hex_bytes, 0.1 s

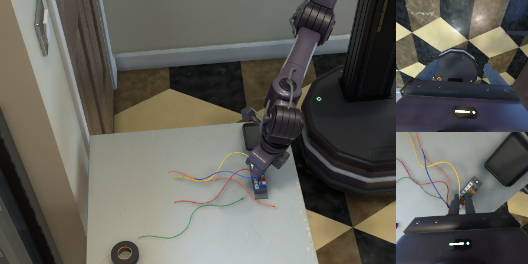R 113 1229 894, -22 97 9, 63 7 77, 12. L 601 1299 1184, 0 100 0, -100 0 -9, 110. Camera 2027, -2 77 64, 100 3 0

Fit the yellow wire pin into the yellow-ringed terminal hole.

8137EB78487680A7ABE40800800800800800800000
